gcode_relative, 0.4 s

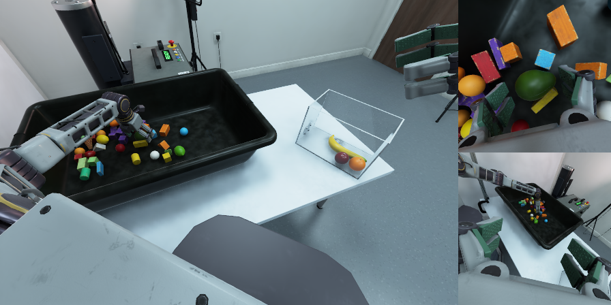R 510 -91 550, -1 85 -52, 100 -1 -4, 112. L 550 701 50, 25 12 -96, 13 -99 -9, 92. Camera 96 34 705, 60 27 -75, 41 -91 0

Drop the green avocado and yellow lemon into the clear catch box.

T1 G91 G1 X0.0 Y0.1 Z0.0
T2 G91 G1 X0.2 Y0.4 Z-12.3
